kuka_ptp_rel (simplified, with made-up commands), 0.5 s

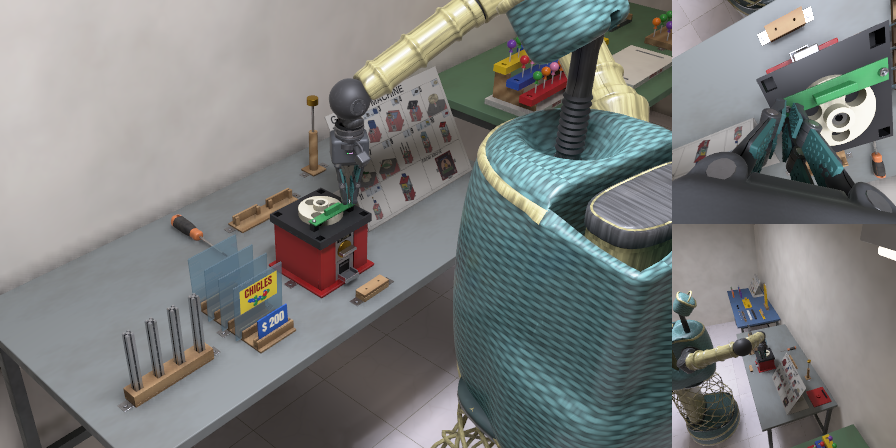R joints 121 23 56 116 -72 -61 -71, 622 8 184, 2 -1 -100, 49 87 0, 8. Torso joints 596. Base. Camera -712 978 1191, 68 -48 -55, -58 -82 0

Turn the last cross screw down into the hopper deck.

PTP_REL {A1 5.69, A2 -3.44, A3 -6.55, A4 1.08, A5 6.26, A6 5.72, A7 54.02}
GRIP(0.2)
